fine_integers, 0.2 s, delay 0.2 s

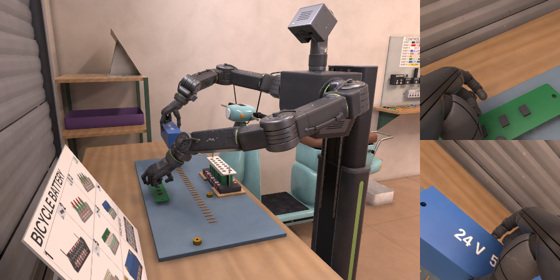R 571 -255 178, 0 0 -100, 100 0 0, 35, tips 13 6 105, 13 70 105, 5 38 53, -9 36 47, -18 35 42. L 669 -1 43, 0 -40 -92, -100 0 0, 34, tips 13 -7 94, 13 -71 95, 5 -36 62, -8 -34 56, -18 -33 50. Base. Camera 791 997 461, -29 -92 -26, -95 30 -1
57146,-25536,17823,-22155,-22262,-23,3514,1323,636,10465,1275,7027,10504,537,3794,5269,-872,3618,4687,-1813,3482,4250,66911,-115,4329,19898,-19958,4162,3382,1277,-740,9363,1280,-7123,9454,506,-3641,6246,-831,-3383,5580,-1779,-3290,5046,0,0,0

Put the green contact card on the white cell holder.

57151,-25533,17860,-22152,-22259,-22,2002,1439,2541,10261,1433,5133,10262,538,3796,5261,-885,3643,4677,-1776,3480,4241,66862,-81,1938,19907,-19956,4158,2794,1270,-1300,9022,1276,-6674,9118,507,-3641,6306,-832,-3384,5626,-1756,-3290,5086,2,5,2
